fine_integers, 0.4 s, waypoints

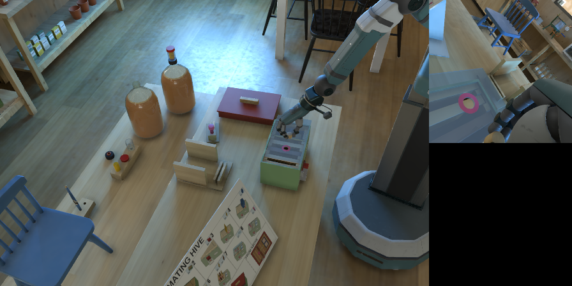R 450 -438 994, 2 0 -100, 63 -78 1, 13, tips 16 31 124, 21 58 126, 4 60 125. Base. Camera 1396 -60 2065, -53 -42 -74, -54 84 -8
44959,-43794,99366,29590,10449,272,1269,1568,3140,12448,2073,5833,12553,370,5987,12513,0,0,0

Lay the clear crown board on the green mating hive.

44495,-44487,98233,29672,10042,512,0,1884,5248,11742,2036,4368,11986,462,5412,12293,-1,0,17
